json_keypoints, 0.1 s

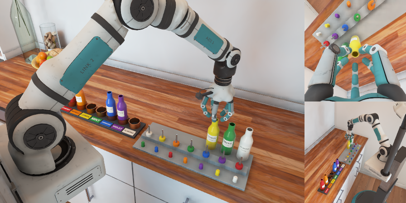R 665 -128 183, 0 0 -100, 95 32 0, 40, tips 0 -28 147, 27 -8 146, 16 23 146, -16 22 147, -26 -9 147. Base. Camera -40 -514 774, 56 60 -57, 73 -69 -1
{"arm": {"points": [665.3, -127.8, 303.1, 636.9, -137.2, 183.1, 693.3, -118.1, 183.0], "thumb": [0.0, -27.8, 146.7], "index": [26.6, -8.2, 146.4], "middle": [16.3, 22.8, 146.3], "ring": [-16.5, 22.0, 146.7], "little": [-26.0, -8.7, 146.9]}, "base": [0.0, 0.0, 0.000]}

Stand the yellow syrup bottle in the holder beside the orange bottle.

{"arm": {"points": [664.8, -128.5, 296.2, 636.3, -138.0, 176.2, 693.0, -118.9, 176.1], "index": [26.9, -8.4, 145.6], "middle": [16.7, 23.4, 146.1], "ring": [-16.6, 22.2, 145.9], "little": [-25.9, -8.8, 147.0]}, "base": [0.0, -0.1, 0.000]}
